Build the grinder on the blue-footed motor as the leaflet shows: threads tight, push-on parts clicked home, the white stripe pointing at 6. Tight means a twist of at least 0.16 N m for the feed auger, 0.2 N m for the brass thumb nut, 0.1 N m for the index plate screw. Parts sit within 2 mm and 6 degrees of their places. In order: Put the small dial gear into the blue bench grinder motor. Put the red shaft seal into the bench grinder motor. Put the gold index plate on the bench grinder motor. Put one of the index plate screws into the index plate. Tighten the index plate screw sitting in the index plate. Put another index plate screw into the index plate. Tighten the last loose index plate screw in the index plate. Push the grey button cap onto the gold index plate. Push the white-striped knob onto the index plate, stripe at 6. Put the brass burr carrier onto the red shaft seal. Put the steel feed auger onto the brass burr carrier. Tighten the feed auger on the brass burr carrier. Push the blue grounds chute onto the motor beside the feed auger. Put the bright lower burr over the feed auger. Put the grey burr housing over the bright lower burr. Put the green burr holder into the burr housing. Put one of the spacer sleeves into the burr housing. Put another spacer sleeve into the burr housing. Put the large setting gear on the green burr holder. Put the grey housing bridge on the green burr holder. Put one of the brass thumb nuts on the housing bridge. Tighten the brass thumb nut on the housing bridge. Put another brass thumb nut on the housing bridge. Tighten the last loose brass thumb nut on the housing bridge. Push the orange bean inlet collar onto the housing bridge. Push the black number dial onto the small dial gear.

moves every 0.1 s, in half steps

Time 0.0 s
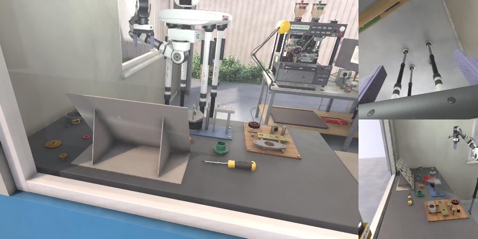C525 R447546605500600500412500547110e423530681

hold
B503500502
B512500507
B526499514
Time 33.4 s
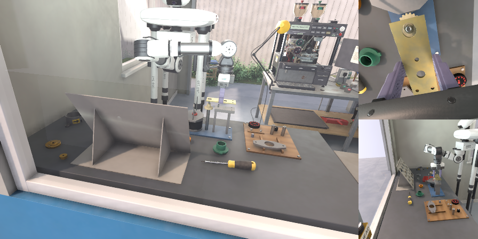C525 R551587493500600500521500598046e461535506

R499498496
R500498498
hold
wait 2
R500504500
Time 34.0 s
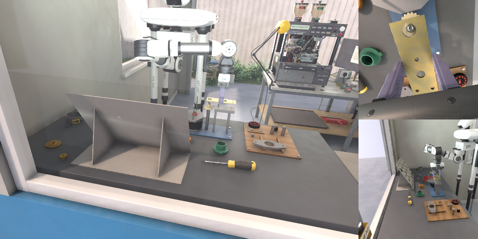C525 R550586492500600500521500598046e461535506

R500508500
R500512500
R500510502
R500510502
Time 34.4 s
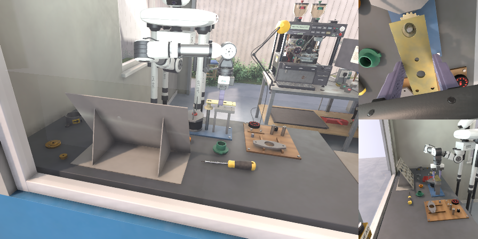C525 R550589493500600500521500598046e461536506

R500510500
R500512498
R500512498
R500510500
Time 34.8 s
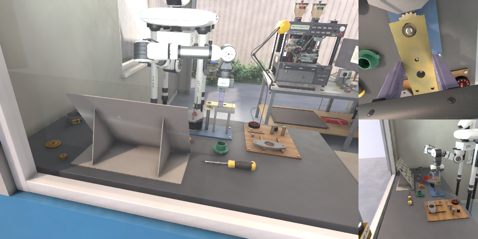C525 R550591492500600500521500598046e461537506

R500510500
R500510500
R500512500
R500510500
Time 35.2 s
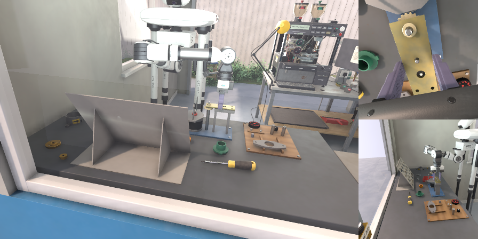C525 R550594492500600500521500598046e461538505

R500508500
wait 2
R500502500500500500510
R500500500500500500507
hold
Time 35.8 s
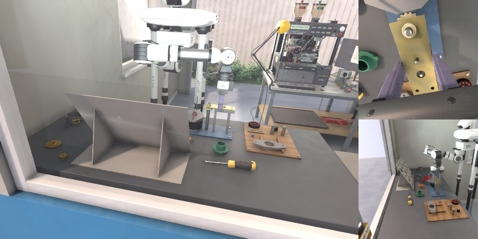C525 R550594492500600500521500598046e461538505

hold
hold
hold
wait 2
R504478501500494500500
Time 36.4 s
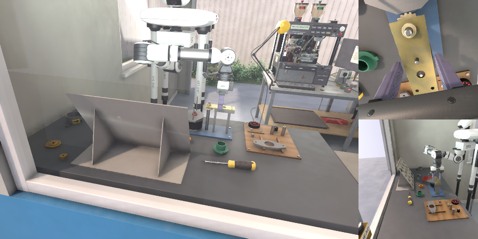C525 R550594492500600500521500598053e461538505

R515460501500486500500
R535462502500466500500
R555478502500446500500
R578496504500424500500
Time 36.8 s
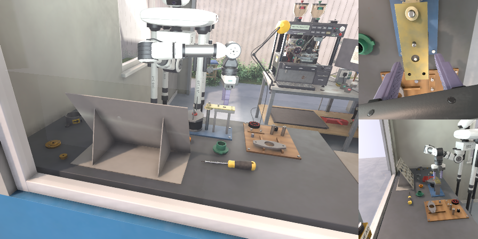C525 R557588493500600500498500600053e467537504

R593508505500410500468
R599516506500402500500
R599522506500400500500
R599540506500400500500
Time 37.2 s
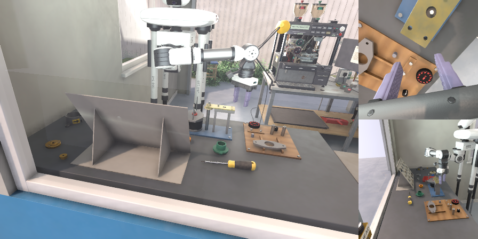C525 R574590494500600500444500583053e487542499

R594562504500406498500
R576588504500424498500
R553604502498448498500
R527594501498472498500
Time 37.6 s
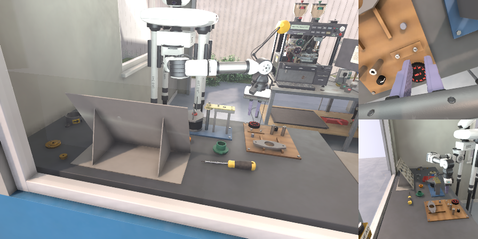C525 R591604495499600501407499537021e502552498

R510570500
R500540498500498498500
R500522500
R498508498500500500500
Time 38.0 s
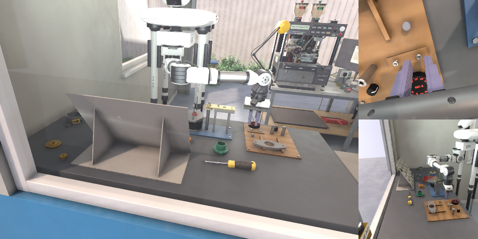C525 R593617495500600500404500529021e503557497

hold
R500500500
hold
R500502500
R500518500
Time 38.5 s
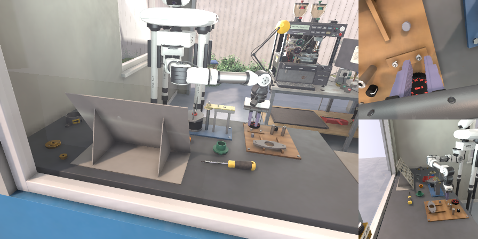C525 R593617495500600500404500529021e503558497

R498532502
R498532502
R500518500
R500508500
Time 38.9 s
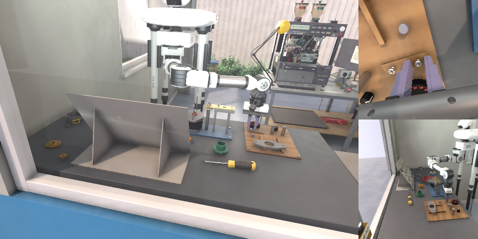C525 R593623495500600500404500529021e503560497

R500502500
hold
R500500500500500500479
R500500500
hold
